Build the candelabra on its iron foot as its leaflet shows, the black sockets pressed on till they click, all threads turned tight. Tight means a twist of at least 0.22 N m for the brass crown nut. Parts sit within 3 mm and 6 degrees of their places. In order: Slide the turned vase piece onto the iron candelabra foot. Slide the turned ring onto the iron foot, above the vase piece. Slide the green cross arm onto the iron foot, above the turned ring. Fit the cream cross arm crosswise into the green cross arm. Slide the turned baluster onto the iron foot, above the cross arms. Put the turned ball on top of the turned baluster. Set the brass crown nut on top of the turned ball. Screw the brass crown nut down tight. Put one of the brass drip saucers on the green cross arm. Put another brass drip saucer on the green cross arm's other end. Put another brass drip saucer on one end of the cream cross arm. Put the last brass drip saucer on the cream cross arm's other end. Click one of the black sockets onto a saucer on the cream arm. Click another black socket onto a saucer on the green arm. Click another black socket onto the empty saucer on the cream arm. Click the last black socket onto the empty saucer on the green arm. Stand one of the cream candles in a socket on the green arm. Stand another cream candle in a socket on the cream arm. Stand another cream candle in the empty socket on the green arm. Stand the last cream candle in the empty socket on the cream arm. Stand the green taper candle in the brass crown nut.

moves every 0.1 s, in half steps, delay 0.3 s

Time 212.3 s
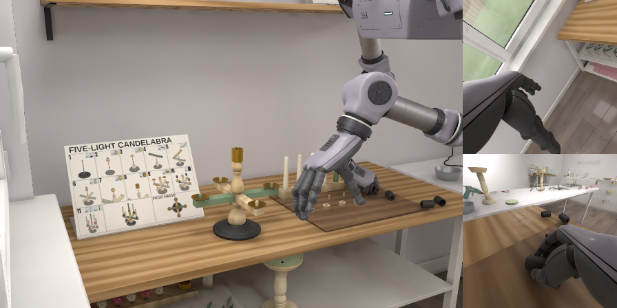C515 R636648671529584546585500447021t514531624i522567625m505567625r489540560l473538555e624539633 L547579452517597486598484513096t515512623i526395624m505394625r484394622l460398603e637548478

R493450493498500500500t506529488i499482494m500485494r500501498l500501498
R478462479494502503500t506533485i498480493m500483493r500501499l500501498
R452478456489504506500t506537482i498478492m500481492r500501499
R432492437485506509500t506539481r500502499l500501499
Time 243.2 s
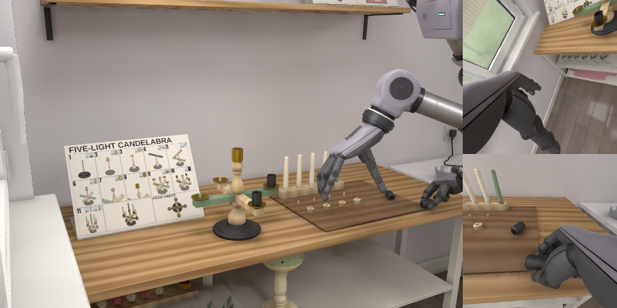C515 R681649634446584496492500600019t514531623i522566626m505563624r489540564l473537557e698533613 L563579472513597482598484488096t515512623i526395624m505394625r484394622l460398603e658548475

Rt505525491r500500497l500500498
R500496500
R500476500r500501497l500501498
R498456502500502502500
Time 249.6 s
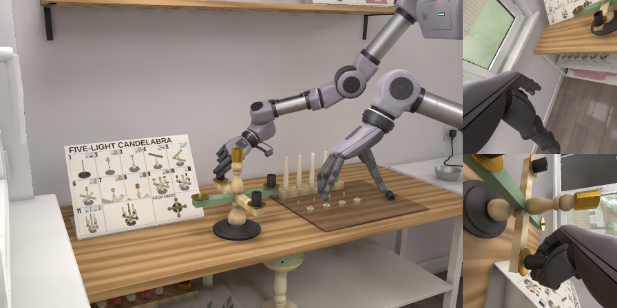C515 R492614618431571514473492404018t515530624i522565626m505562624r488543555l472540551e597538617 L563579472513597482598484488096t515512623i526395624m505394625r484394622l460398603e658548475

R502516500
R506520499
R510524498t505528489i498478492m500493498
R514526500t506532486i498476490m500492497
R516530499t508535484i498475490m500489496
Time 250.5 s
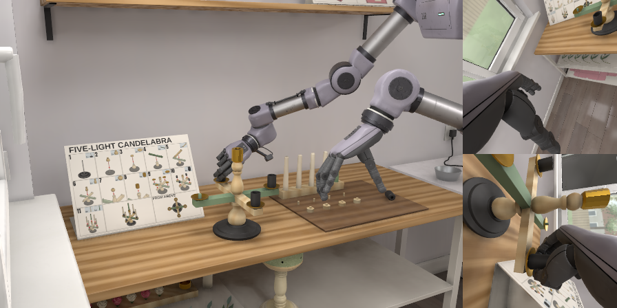C515 R492618619429570514473491404012t512533623i522563625m505556623r488543555l472540551e592534619 L563579473513598482598485488096t515512623i526395624m505394625r484394622l460398603e658548475

hold
R515516495t509533484i498479493m500492495
R510506496t509532485i498480493
R504498497t508531486i498480493m500493496
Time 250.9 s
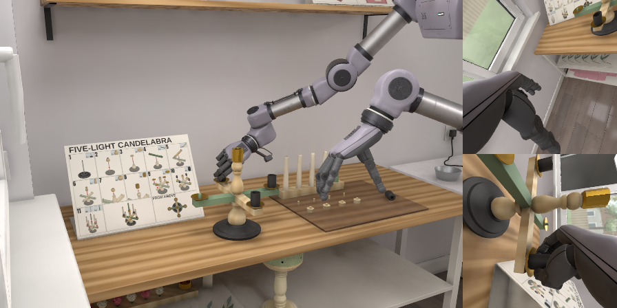C515 R492618619429570513473491404009t510534622i522562624m505553622r488543555l472540551e590533619 L563579473513598482598485488096t515512623i526395624m505394625r484394622l460398603e658548475

R497492496t507530487i498481493m500494496
R497492492t505526489m500497498
R500496490t504521492i499483494m500498500
Rt503517494i499488496m500498501
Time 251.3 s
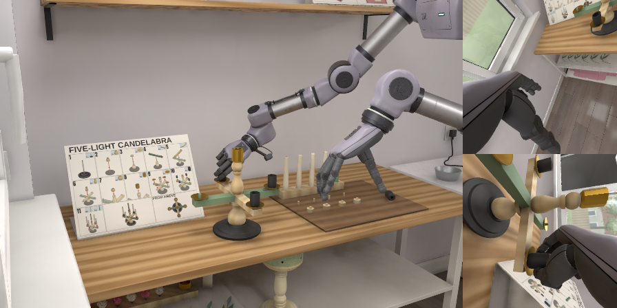C515 R492617620430571514473492404004t512537622i522561625m505550620r488543555l472540551e592534619 L563579473513597482598484488096t515512623i526395624m505394625r484394622l460398603e658548475

Rt503516494m500499500
Rt502514495i499490497m500500501
Rt501510497i499493498m500503501
R500504488t501507498i500494498m500503502
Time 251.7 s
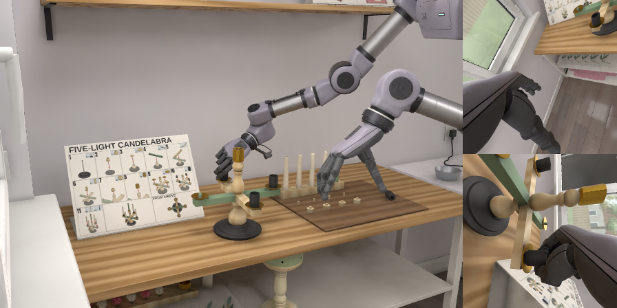C515 R492616620430570514473492404000t513540622i521556624m505550620r488543555l472540551e593535619 L563579473513597482598484488096t515512623i526395624m505394625r484394622l460398603e658548475

R500508488t501505498i500496498
Rt500503499i500499500m500499500
R502506489t500501500i500501501m500498499
Ri500502501m500499499
Rt501502499i500502500
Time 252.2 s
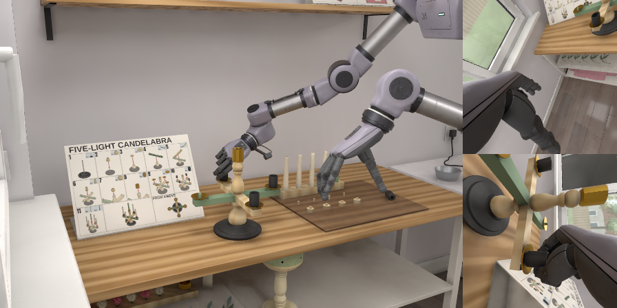C515 R492617619430570514473492404002t512537622i521555624m505552622r488543555l472540551e592534619 L563579473513597482598484488096t515512623i526395624m505394625r484394622l460398603e658548475

Rt501502499i500503500m500502500
Rt502500499i500505500m500503500
Rt503494500i501511500m500510501r500499503l500499502
Rt504488501i502517500m500515503r500499505l500499504
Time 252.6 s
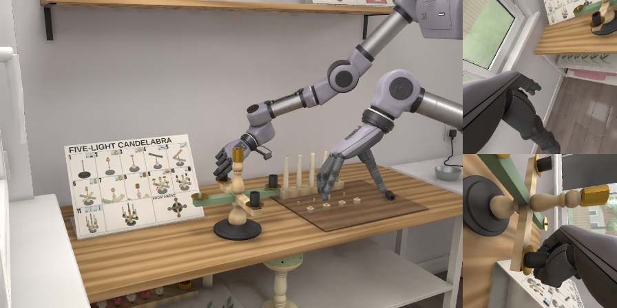C515 R492617619430570514473492404004t511535622i521556624m505551621r488543555l472540551e591533619 L563579472513597482598484488096t515512623i526395624m505394625r484394622l460398603e658548475

Rt504486502i502519501m500514504r500499506l500499504
Ri502517501m500509502r500499506l500499505
Rt500498501i501515502m500505501r500499505l500499504
R501500494i501515502m500503500r500499504l500499504
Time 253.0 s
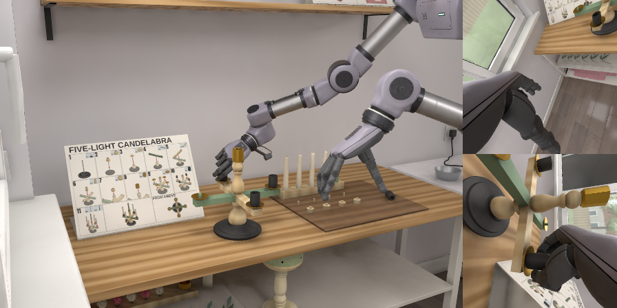C515 R492617619430570514473492404027t515524623i522566623m505566624r488542560l473539554e592534618 L563579472513597482598484488096t515512623i526395624m505394625r484394622l460398603e658548475

R501476494500498500500t499501500i501516502m500503500
R501448494500500498500t500499500i501511502m500503501
R500432500495506493500i500495500m500503500
R500434502489514486500i499491500
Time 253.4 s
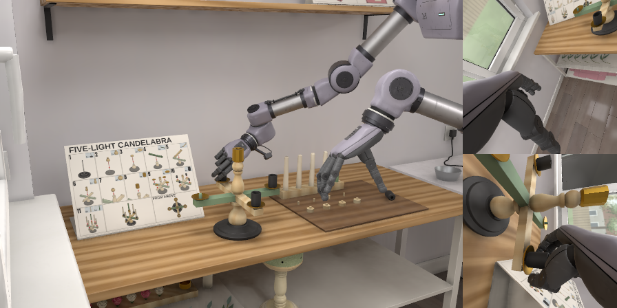C515 R492615618430571513474492404040t515521624i524581625m505571625r489540565l473538559e594536618 L563579472513597482598484488096t515512623i526395624m505394625r484394622l460398603e658548475

R502456502481528473500t500499500i499492500
R506484501473542460500
R507498503470550456500
R507500503470554456500
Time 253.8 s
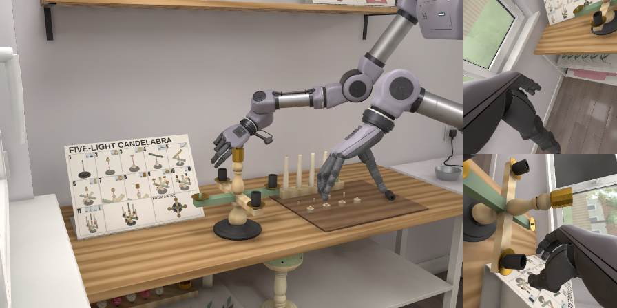C515 R493603619441579514462488408039t515520624i523575625m505574625r489540566l473538559e602541615 L563579472513597482598484488096t515512623i526395624m505394625r484394622l460398603e658548475

R511500504471558460500
R511500502473558464500
R511502502478558467500
R511502504481556471500
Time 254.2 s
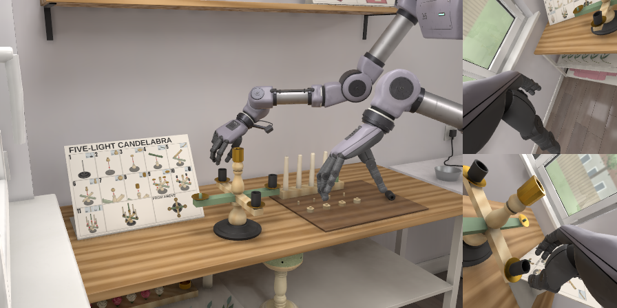C515 R496603619474596511427488433039t515520624i523574626m505574625r489540566l473538559e600540612 L563579472513597482598484488096t515512623i526395624m505394625r484394622l460398603e658548475

R511502502484544478500
R506502501489530486500
R502500502497516492500
R500500500500506498500
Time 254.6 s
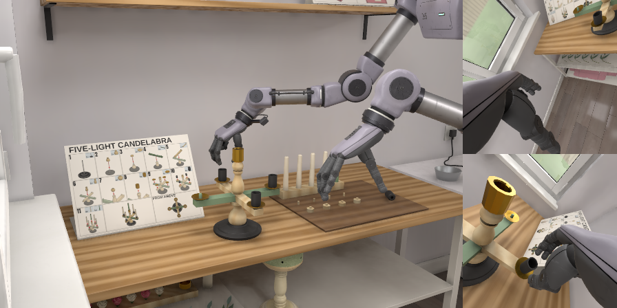C515 R499604619497600502406497467039t515520624i523574626m505574625r489540566l473538559e599540609 L563579472513597482598484488096t515512623i526395624m505394625r484394622l460398603e658548475

hold
hold
R509514503
R515526504
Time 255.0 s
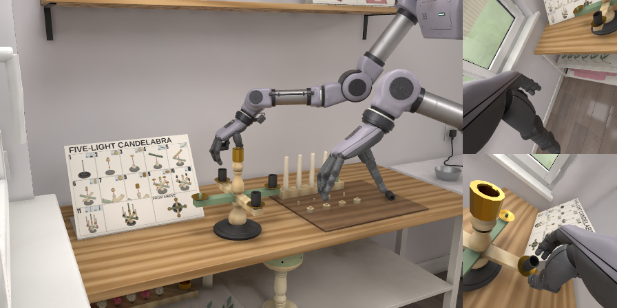C515 R499604619500600500403500474039t515520624i523574626m505574625r489540566l473538559e598540608 L563579472513597482598484488096t515512623i526395624m505394625r484394622l460398603e658548475

R513528502
R506520499
R506518499
R510522500
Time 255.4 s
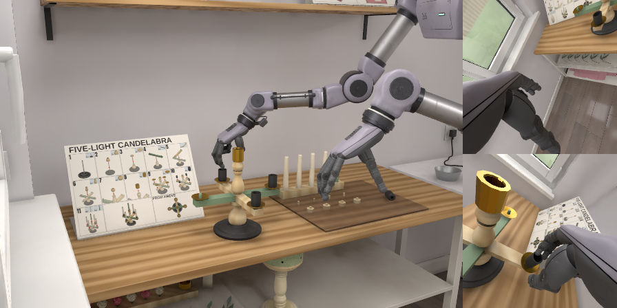C515 R501608620500600500403500474039t515520624i523574625m505574625r489540566l473538559e600541608 L563579472513597482598484488096t515512623i526395624m505394625r484394622l460398603e658548475

R514526500m500500501
R516530499i500503501
Ri500504501
R516526501i500505501m500502501
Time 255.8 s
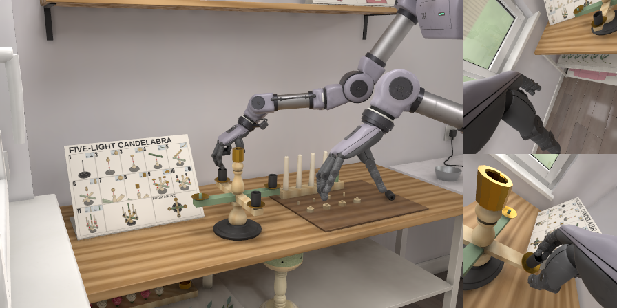C515 R501608620497600499403497474037t515520624i523571625m505573624r489540566l473538559e600541608 L563579472513597482598484488096t515512623i526395624m505394625r484394622l460398603e658548475

R511514502i501506502m500502502
R502498502503500491500m500502502
R487494496i500506502
R470494493
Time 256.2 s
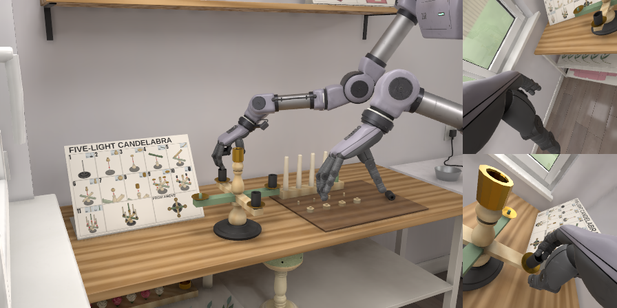C515 R501608620497600499404497474038t515520624i523572625m505574625r489540566l473538559e601541608 L563579472513597482598484488096t515512623i526395624m505394625r484394622l460398603e658548475

R468506491i500501500
R476520492i500498499m500500499
R487532494i500497499m500499499
R496532499i500498499
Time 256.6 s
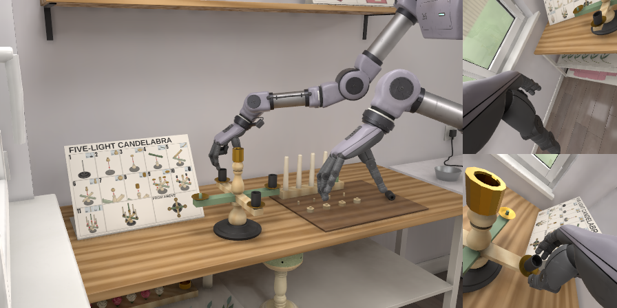C515 R496608619500600500403500474041t515520624i523577627m505575626r489540566l473538559e594537608 L563579472513597482598484488096t515512623i526395624m505394625r484394622l460398603e658548475

R500522500
Ri500499500
hold
Rt500501500i500499500m500498500
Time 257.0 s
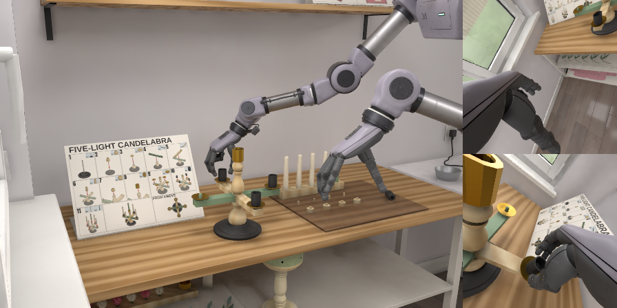C515 R495614618501600500403501474039t515520624i523574625m505574625r489540566l473538559e589533608 L563579472513597482598484488096t515512623i526395624m505394625r484394622l460398603e658548475

Rt500505500i500495500m500495500
Rt500508500i499492500m500491500
Rt500511500i499490500m500490500
Rt500504500i499495500m500495500
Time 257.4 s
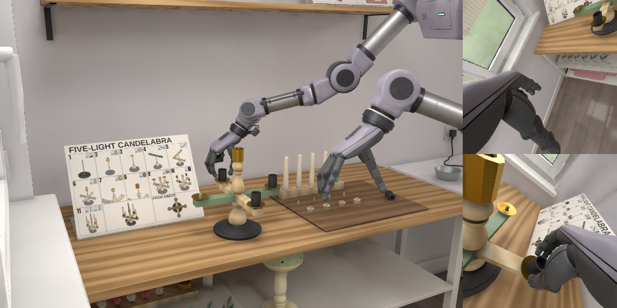C515 R495614618500600500403500474036t515521624i523573625m505572625r489540566l473538559e589533608 L563579472513597482598484488096t515512623i526395624m505394625r484394622l460398603e658548475

Rt500500499i500499500m500499500
Rt501515495i499493497m500493496r500500499l500500499
Rt503530489i499486495m500486493r500500497l500500497
Rt505539482i498480492m500480490
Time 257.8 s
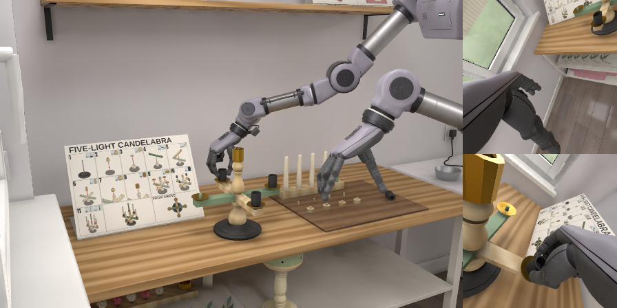C515 R495614618500600500403500474025t515526625i522566626m505565626r489540566l473538559e589533608 L563579472513597482598484488096t515512623i526395624m505394625r484394622l460398603e658548475

R498496500r500500497
R496494501i498480493m500480491r500500497l500500498
R494492501l500500498
R494490501t504535484m500481491r500500497l500500498
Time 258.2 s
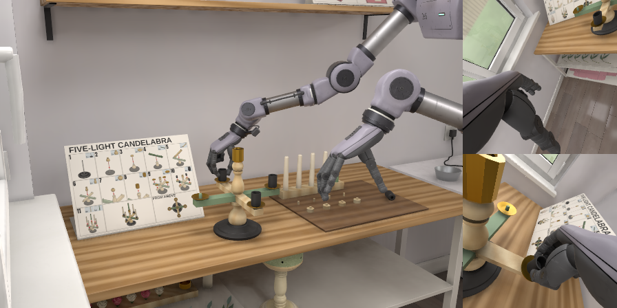C515 R495614618501600500403501474020t515529624i522565625m505564625r489540563l473538556e589533608 L563579472513597482598484488096t515512623i526395624m505394625r484394622l460398603e658548475

R494490501t503533486i499482494m500483492l500501498
Rt503530488i499484494m500484493r500501497l500501498
Rt503528490i499486495m500486494l500501498
Rt502525491i499487496m500487495r500501498l500501498
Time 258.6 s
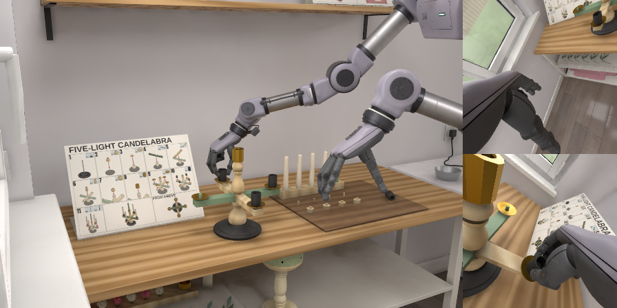C515 R495614618501600500403501474020t515529624i522564625m505564625r489540559l473538554e588533608 L563579472513597482598484488096t515512623i526395624m505394625r484394622l460398603e658548475

Rt502523492i499488496m500488495r500501499
R494496501t502522492i499489496m500489495r500501499l500501499
R496502501t501516495i499492497m500492496
R496502501t500506499i500498500m500497499
Rt500501500i500501501m500501501r500499501l500499501
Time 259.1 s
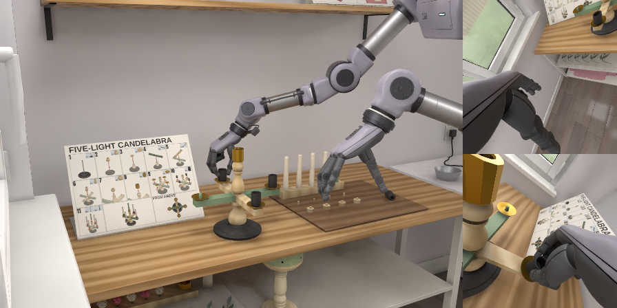C515 R495614618501600500403501474021t515528624i522564625m505564626r488542556l472539551e588532608 L563579472513597482598484488096t515512623i526395624m505394625r484394622l460398603e658548475

Rt500501500i500502501m500502501
Rt500502499i500502500m500502500
Rt499502499i500502500m500502500
Rt499500499i500504500m500504500
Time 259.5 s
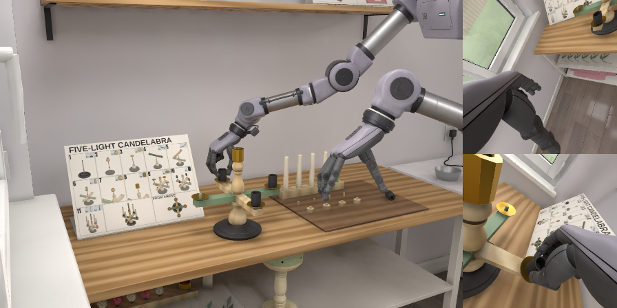C515 R494614618500600500403500474024t516525625i522564626m505564626r488542557l472539551e588532608 L563579472513597482598484488096t515512623i526395624m505394625r484394622l460398603e658548475

Rt499497499i501506500m500506500r500499502l500500502
Rt499498500r500499505l500499504
Rr500499506l500499505
R502498500i500502500m500502500r500500506l500499505
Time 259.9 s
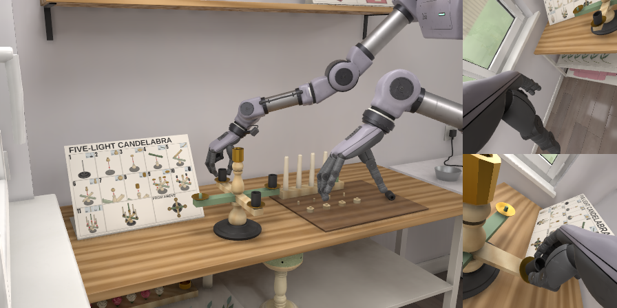C515 R494614618500600500403500474030t516523624i522568626m505567626r488541557l473539552e587532608 L563579472513597482598484488096t515512623i526395624m505394625r484394622l460398603e658548475

R502474500t500499500i500502500m500502500
R502452502498500500500l500500502
R512448508492500501500t500497500i500503500m500504500r500500501
R524460520484498503500
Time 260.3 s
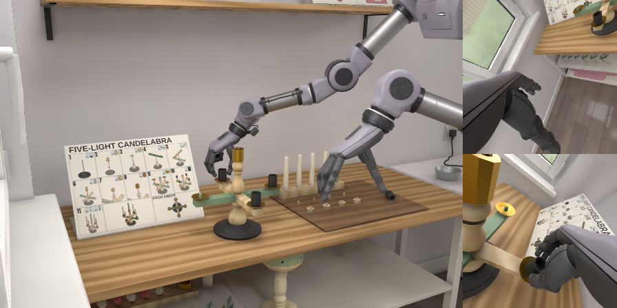C515 R494613618500600500403500474036t515521624i523572626m505572626r489540564l473538558e589533608 L563579472513597482598484488096t515512623i526395624m505394625r484394622l460398603e658548475

R553484538474492502500
R581508547466486502500
R605528545466482502500
R616542537468482502500
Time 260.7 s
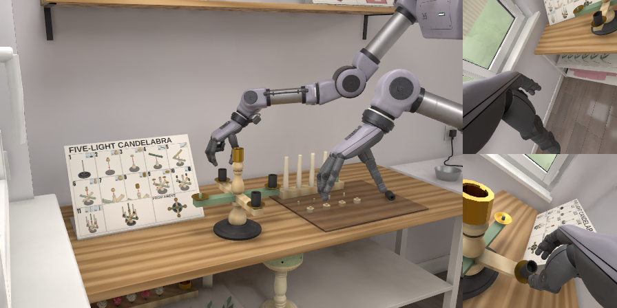C515 R497603620499600492404497473042t515518624i523575626m505576626r489540566l473538559e598539614 L563579472513597482598484488096t515512623i526395624m505394625r484394622l460398603e658548475

R622548528472486501500
R624550523476488500500
R627548521478490502500
R627544521480492501500
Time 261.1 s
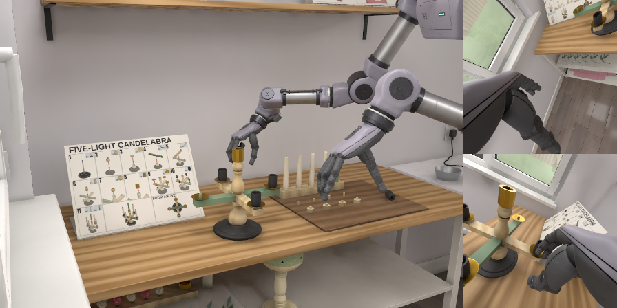C515 R519609628500596470408488463043t515518624i523576626m505576626r489540566l473538559e617544630 L563579472513597482598484488096t515512623i526395624m505394625r484394622l460398603e658548475

R625540521482496501500
R630540522484498499500
R630538524486502498500
R624534525487506498500
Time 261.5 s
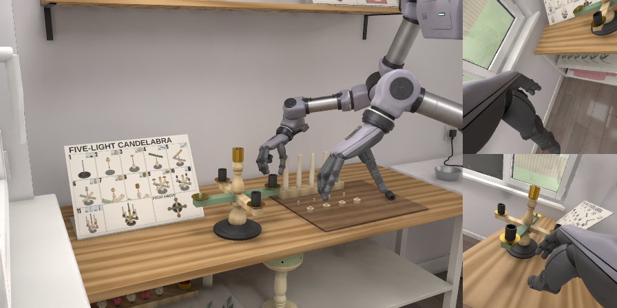C515 R546618631501590457411482459043t515518624i523576626m505576626r489540566l473538559e636544640 L563579472513597482598484488096t515512623i526395624m505394625r484394622l460398603e658548475

R624532527489510498500
R625530529491512497500
R629528530495514495500
R627524531497516494500
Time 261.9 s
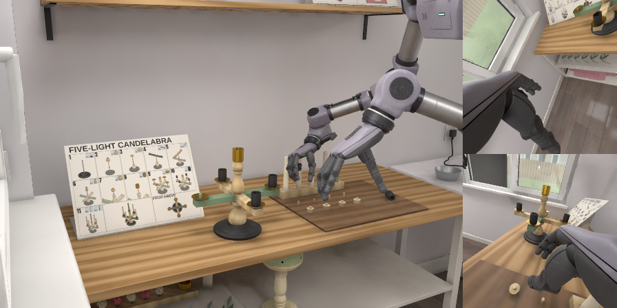C515 R573626636500586449409478464043t515518624i523576626m505576626r489540566l473538559e654540648 L563579472513597482598484488096t515512623i526395624m505394625r484394622l460398603e658548475

R629522532501518492500
R627518533503518491500
R629516532505518491500
R628514535508518490500
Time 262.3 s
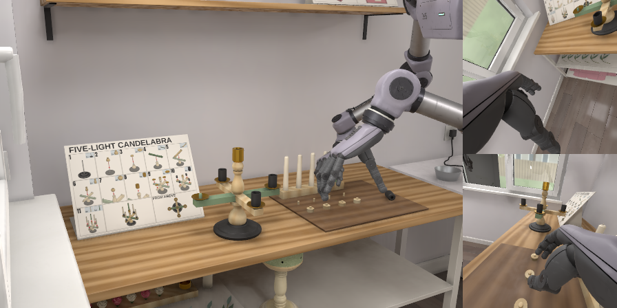C515 R600631642497584447405480474043t515518624i523576626m505576626r489540566l473538559e669533653 L563579472513597482598484488096t515512623i526395624m505394625r484394622l460398603e658548475

R624512535510520488500
R622510534514520487500
R613512529516518487500
R596512526516514489500
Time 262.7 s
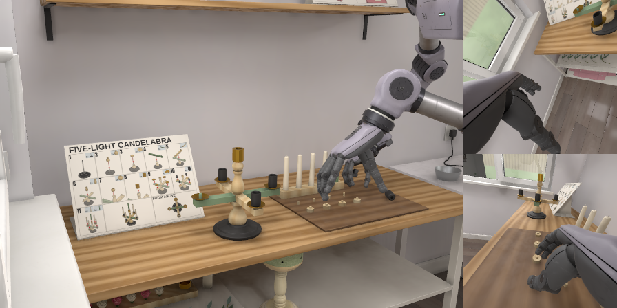C515 R627634650496587452402488487043t515518624i523576626m505576626r489540566l473538559e681524656 L563579472513597482598484488096t515512623i526395624m505394625r484394622l460398603e658548475

R569512521515512491500
R547508512511508492500
R523506506
hold
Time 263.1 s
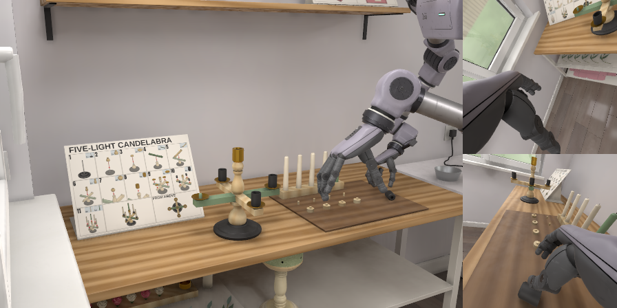C515 R649637656498593462400498499043t515518624i523576626m505576626r489540566l473538559e689518656 L563579472513597482598484488096t515512623i526395624m505394625r484394622l460398603e658548475

R498500500502500500500
hold
R500500500500500500500
R500500500
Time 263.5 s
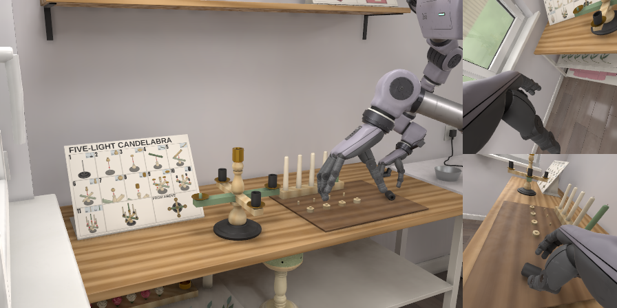C515 R654638658500594465400500501043t515518624i523576626m505576626r489540566l473538559e690517656 L563579472513597482598484488096t515512623i526395624m505394625r484394622l460398603e658548475

hold
R500502500
R500516498
R499530496
R499536496
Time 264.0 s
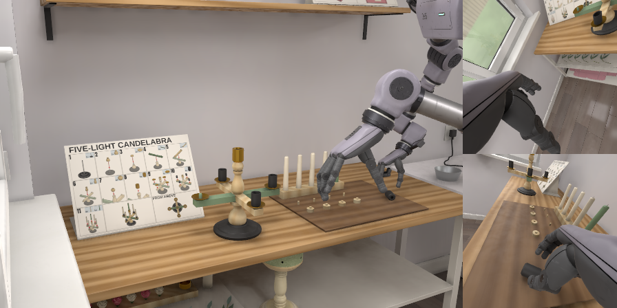C515 R654638658500594466400500501043t515518624i523576626m505576626r489540566l473538559e690517656 L563579472513597482598484488096t515512623i526395624m505394625r484394622l460398603e658548475

R500534498
R500530500500500500500
R500526500
R500514500
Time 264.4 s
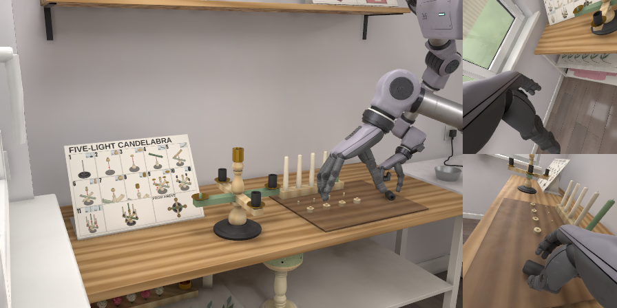C515 R654644657500594466400500502043t515518624i523576626m505576626r489540566l473538559e685525652 L563579472513597482598484488096t515512623i526395624m505394625r484394622l460398603e658548475

R500504500
hold
Rt500503500i500497500m500499500
Rt500506500i499494500m500495501
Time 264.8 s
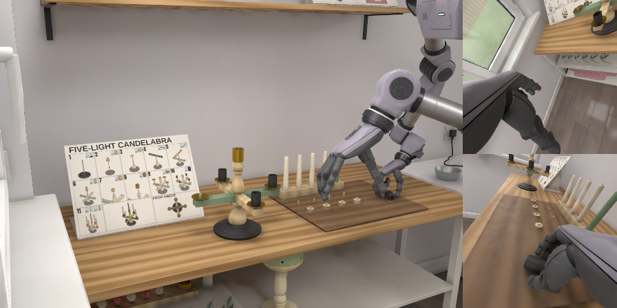C515 R654648657499594465400500502043t515518624i523576626m505576625r489540566l473538559e681528650 L563579472513597482598484488096t515512623i526395624m505394625r484394622l460398603e658548475

Rt500509500i499491500m500492501
Rt500511500i499490499m500489500
Rt500511500i499492500m500487500
Rt500499500i500498500m500494500
